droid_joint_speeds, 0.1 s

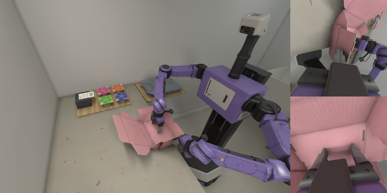R joints 92 23 80 84 -58 -97 90, 534 -56 835, 1 0 -100, 1 -100 0, 76. L joints 73 58 108 98 -39 -78 55, 524 142 927, 1 -72 -69, 1 -69 72, 0. Torso joints 675. Base. Camera 864 459 1562, -33 -72 -61, -92 39 3

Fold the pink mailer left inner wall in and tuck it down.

[0.34, 0.11, 0.07, 0.14, 0.38, -0.29, 0.12, 0.19, -0.24, 0.25, 0.13, -0.02, 0.36, 0.03, -0.41, 1.00, 0.000, 0.000, 0.000, 0.00]
